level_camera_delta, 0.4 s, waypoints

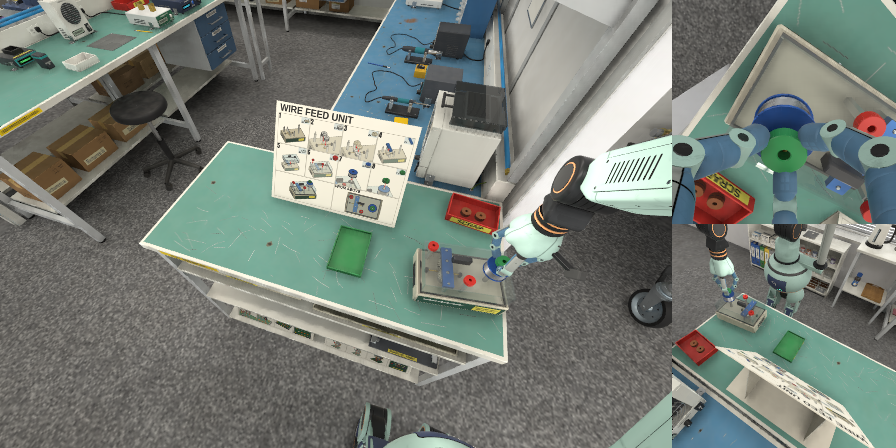R 381 548 283, 0 100 1, -99 0 14, 25, tips 0 -20 146, 18 10 146, -19 12 146. Base. Camera 1525, 0 82 58, 100 0 0

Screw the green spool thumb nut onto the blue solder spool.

R498501500499609502485t500513494i485491492m515488492 B500500500
